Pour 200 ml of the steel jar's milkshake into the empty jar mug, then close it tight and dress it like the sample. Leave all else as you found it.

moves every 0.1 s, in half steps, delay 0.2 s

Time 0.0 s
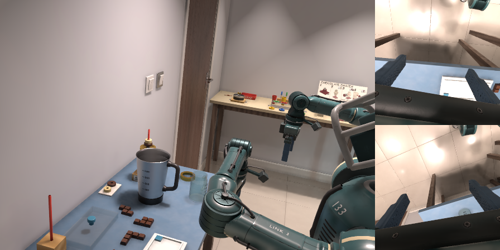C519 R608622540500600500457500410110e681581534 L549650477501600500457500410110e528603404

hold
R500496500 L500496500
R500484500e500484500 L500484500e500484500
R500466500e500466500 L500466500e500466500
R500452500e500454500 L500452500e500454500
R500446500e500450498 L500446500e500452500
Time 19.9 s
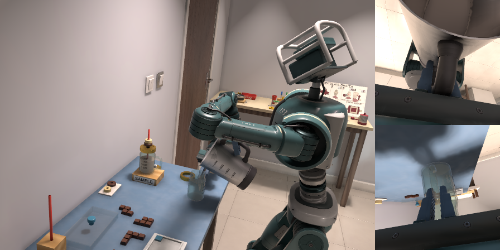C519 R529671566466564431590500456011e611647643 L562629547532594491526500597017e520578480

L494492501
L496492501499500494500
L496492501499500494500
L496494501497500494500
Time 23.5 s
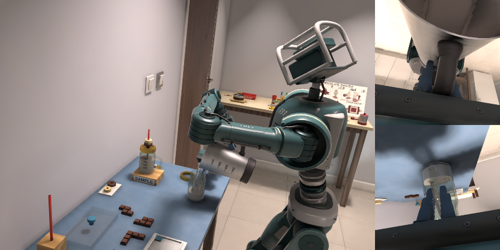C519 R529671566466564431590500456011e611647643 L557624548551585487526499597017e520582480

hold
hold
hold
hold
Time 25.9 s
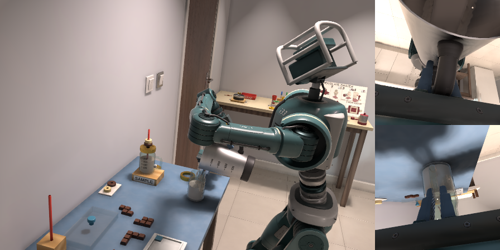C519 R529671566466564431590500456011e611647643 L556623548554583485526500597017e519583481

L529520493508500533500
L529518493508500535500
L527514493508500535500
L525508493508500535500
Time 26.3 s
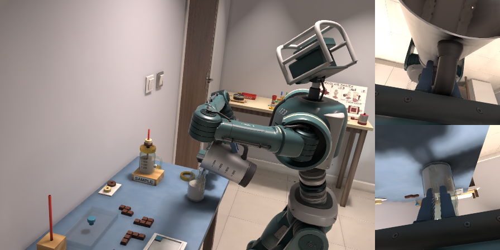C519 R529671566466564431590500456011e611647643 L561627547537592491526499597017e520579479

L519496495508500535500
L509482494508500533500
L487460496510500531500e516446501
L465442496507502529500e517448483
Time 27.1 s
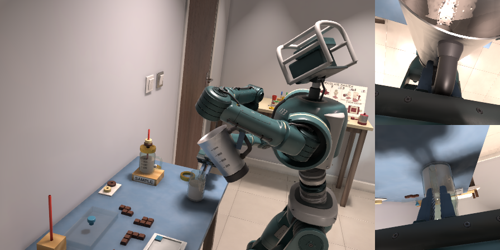C519 R529671566466564431590501456011e611647643 L559620545489599504527500596017e524562479

L389496493507502527500e504518453
L391514493507502525500e503526457
L397532494507502525500e500534464
L402546497507500525500e497538470
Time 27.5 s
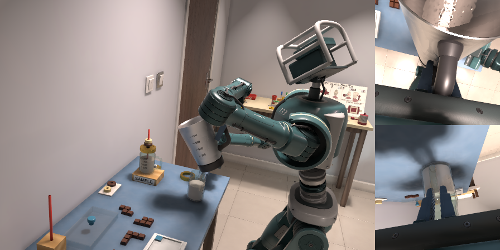C519 R529671566466564431590500456011e611646643 L536614544471595509528499596017e526563468

L412560497507500525500e496540476
L424572497507502525500e495548483
L437582497507502525500e494554487
L447590499507502525500e493554493
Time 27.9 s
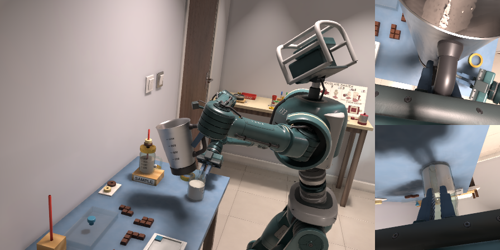C519 R529671566466564431590500456011e611646643 L515624543455588514529499596017e525571462

L459594499508502525500e494556499
L469594499508502523500
L480586502505502519500
L490574502505502515500
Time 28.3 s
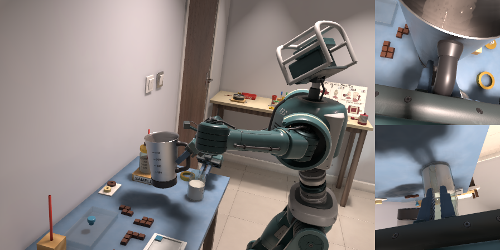C519 R529671566466564431590500456011e611647643 L503644543440578519530499595017e524583460

L496550503
L502530502501500504500
L503510504501500504500
hold
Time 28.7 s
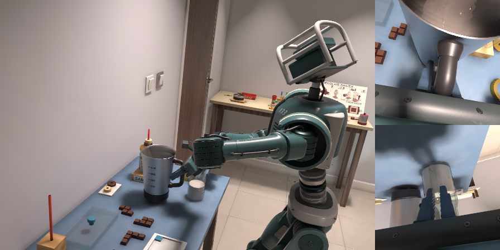C519 R529671566466564431590500456011e611647643 L500660543433571522531499595017e523593461

hold
hold
L500496500
L498498500501500504500
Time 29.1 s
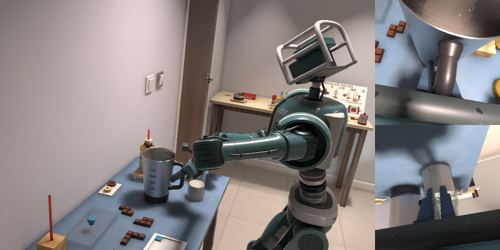C519 R529671566466564431590500456011e611647643 L500661543433571522531499595017e523594462

L496500501
L498502500501500506500
L498504500
L500506500
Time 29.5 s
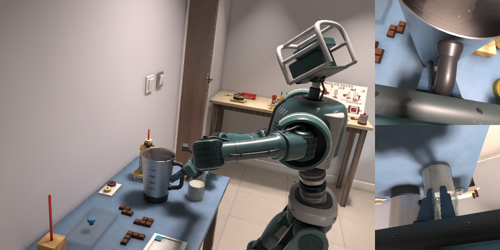C519 R529671566466564431590500456011e611647643 L499662543433571522531499595017e523595462

L500506500
L500510500
R500500500 L500496500500500500500
hold
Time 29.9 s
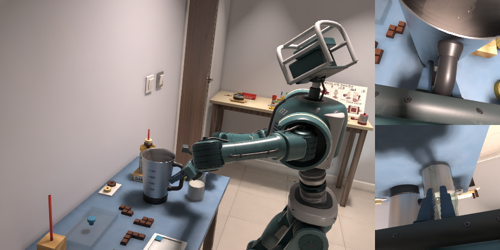C519 R529671566466564431590500456011e611646643 L499663543431569523531500595017e523596462

hold
hold
hold
hold
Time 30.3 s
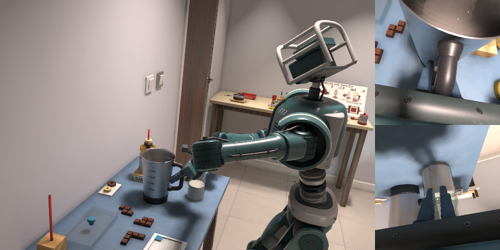C519 R529671566466564431590500456011e611647643 L499663543432570522531499595017e523595462

L502496500500500500500
hold
hold
hold
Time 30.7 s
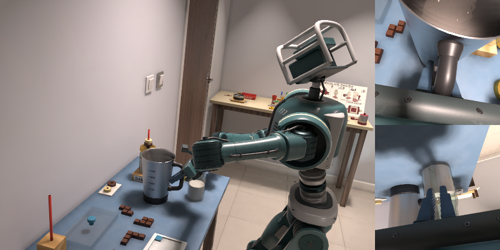C519 R529671566466564431590500456011e611647643 L499663543433570522531499595017e523595462

R500500500500500500520 L500502500500500502520
hold
L500500500
hold
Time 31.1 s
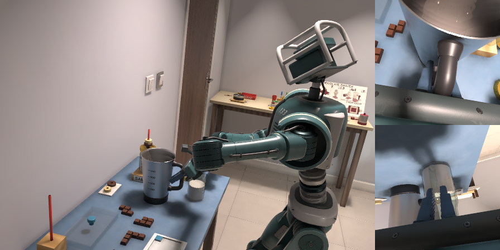C519 R529671566466564431590500456015e611646643 L499663543432570522531499595017e523595462

hold
hold
hold
hold
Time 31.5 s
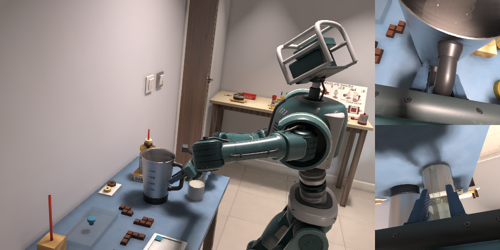C519 R529671566466564431590500456031e611646643 L499663543432570522531499595033e523595462

R500498502
R504492509 L504494499500500502500
R507482519 L509484496501500504500
R508468533501504496500 L515466493
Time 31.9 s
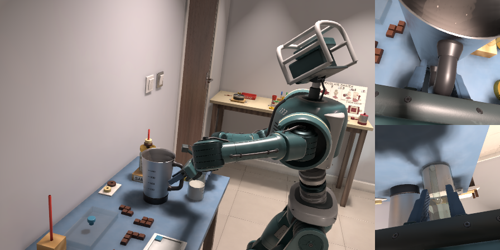C519 R529671567466564431590500456031e611646643 L499663543432570522531499595037e523595462

R500454547505510491503 L517448493500500502503
R478450557509520484500 L517430495
R455454565514530477500 L515418493
R431468571518540475500 L505412485
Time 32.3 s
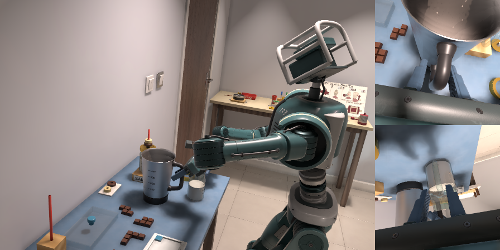C519 R530664573465566433588498453032e612643648 L502656542431568523531500595040e524593460

R418480575518546475500 L498410476
R412492578518550475500 L486416458500500498500
R410502579519552478504 L480426443
R410514579517554483500 L471438428
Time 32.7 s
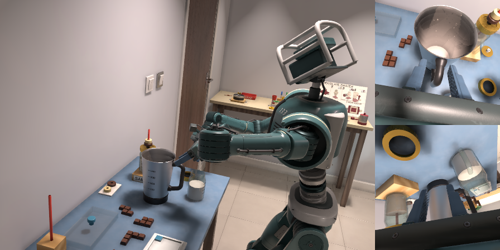C519 R518656588463579451571490430034e601635649 L504637539431568523531500595040e526583454

R414524578518554487504 L466450421e566492415
R423534570517552491500 L460462414e574500416
R434542561515548495500 L459470408
R453540543512536498500 L459478406
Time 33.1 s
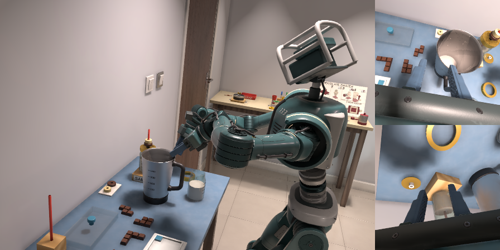C519 R499659606461589477537492407039e588630644 L498623525431569523531500595040e538579437

R472530525508522501500 L459482408
R488516512504510501500 L461488416
L464492423500500500500
R500502500 L473496442
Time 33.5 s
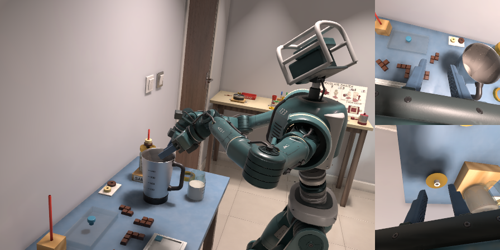C519 R489666615460592495510499400039e582628638 L488618505431569523531500595040e554583422

L483498462
L493500481
L497500494
hold
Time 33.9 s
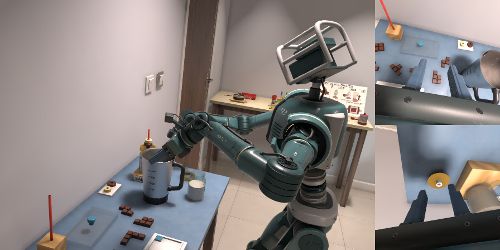C519 R488667616460592497508500400039e582629638 L482617492431569523531500595040e562587417

hold
R494508499
R486516499500502500500
R473528499
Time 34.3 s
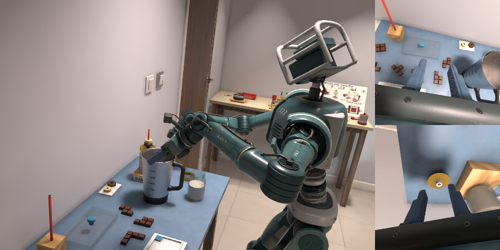C519 R488667616460591497509500400039e582629638 L482617491431569523531500595040e563587417

R465538496500500502497
R461546497
R461548497500500500496
R469542497
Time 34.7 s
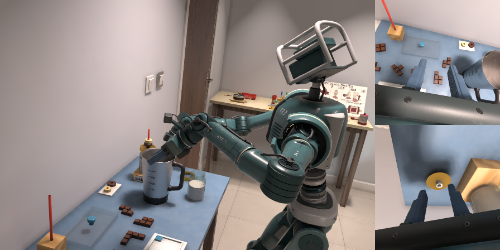C519 R483673616459591497508500400036e578629634 L482617491431569523531500595040e563587417

R477532498
R486522500
R492514499
hold
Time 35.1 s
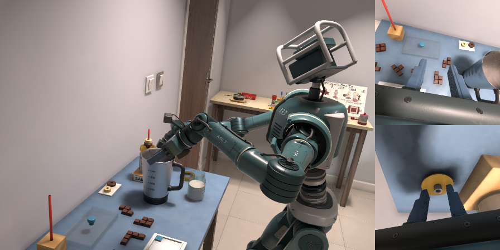C519 R476682615460591497508500400032e573628626 L482617491431569523531500595040e563587417

R500502500500500502497
hold
R500500500500502500482
hold
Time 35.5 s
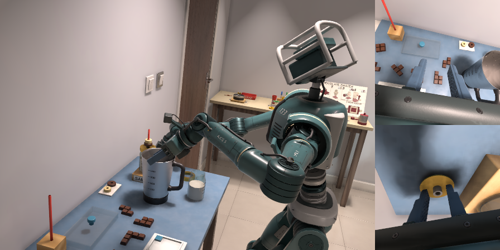C519 R475684615459591497508500400029e572628624 L482617491431569523531500595040e563587417

hold
hold
hold
hold
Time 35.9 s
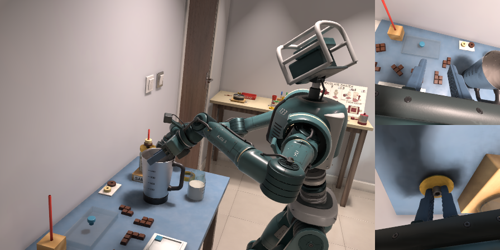C519 R475684615459591497507500400015e572628624 L482617491431569523531500595040e563587417

R502490500
R502476500
R505452495
R510430488
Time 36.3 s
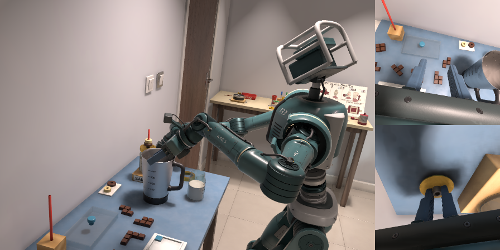C519 R475683615459591497507500400015e572628624 L482617491431569523531500595040e563587417

R519414478e505482530
R529408467500498500500e505480530
R539412455500492498500
R549418443500484498500
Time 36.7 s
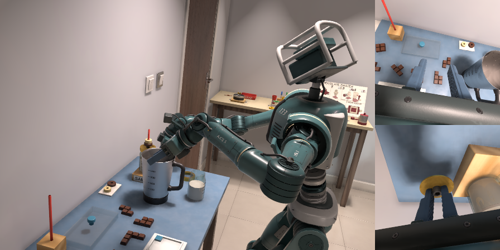C519 R478669612459591497507500400015e573625629 L482617491431569523531500595040e563587417

R557430431500470498500
R562440426500460498500
R567454419500452498500
R570464414500448498500
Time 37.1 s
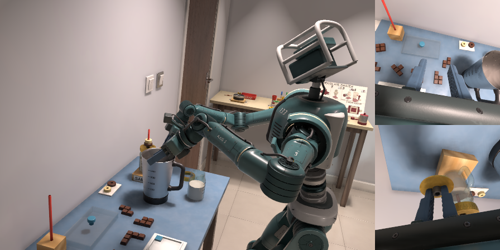C519 R487651600460591493519501402015e575623634 L482617491431569523531500595040e563587417

R576476411500448498500
R576484411498448498500
R578498411498446498500
R578508411500446498500
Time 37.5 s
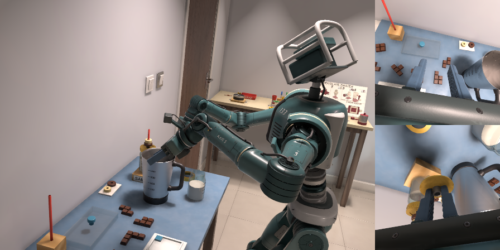C519 R502643583465591479553501415015e576624635 L482617491431569523531500595040e563587417

R571520418500450500500
R562528428498456500500
R544528450498466498500
R527522471500478498500
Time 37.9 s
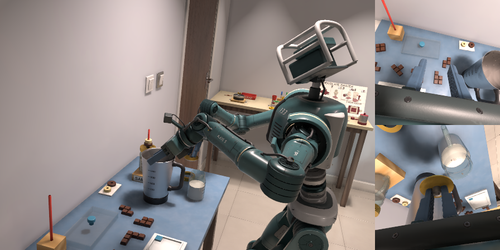C519 R518644564476591468581501441015e576627632 L482617491431569523531500595040e563587417

R514512485500490500500
hold
hold
hold
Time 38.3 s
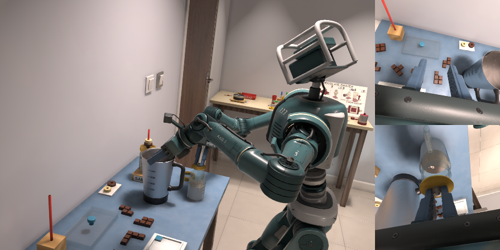C519 R524649556482591463590500457015e577630630 L482617491431569523531500595040e563587417

hold
hold
R498502502
R500504500
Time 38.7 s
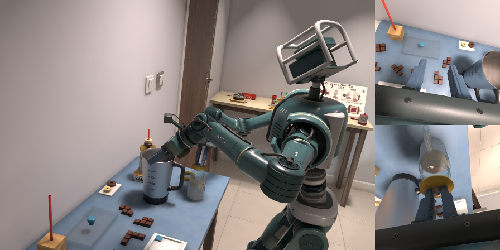C519 R524649556482591463590500457015e577630630 L482617491431569523531500595040e563587417

R500506500
R500508500
R500510500
R500512500
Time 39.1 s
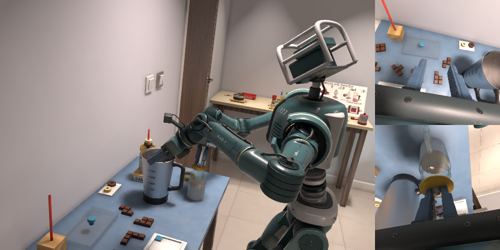C519 R524650556482591463590500456015e577630630 L482617491431569523531500595040e563587417

R500512500
R500512500
R500510500
R500510500
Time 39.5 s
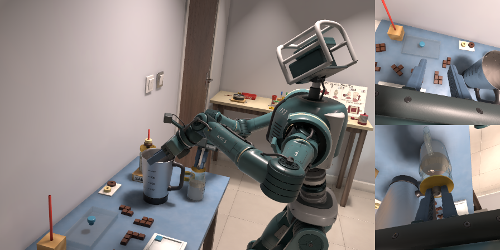C519 R524652556482591463590500456015e578631630 L482617491431569523531500595040e563587417

R500512500
R500512500
R500510500
R500510502
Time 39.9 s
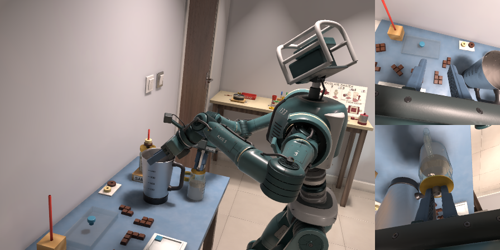C519 R524654556482591463590500456015e579632630 L482617491431569523531500595040e563587417

R500506502
R500500500
hold
hold
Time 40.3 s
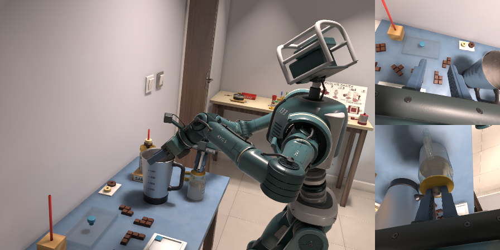C519 R524656556482591463590500457015e579633630 L482617491431569523531500595040e563586417

hold
hold
hold
hold
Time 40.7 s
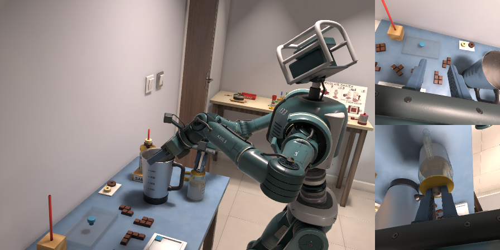C519 R524656556482591463590500456015e579633630 L482617491431569523531500595040e563587417

hold
hold
hold
hold
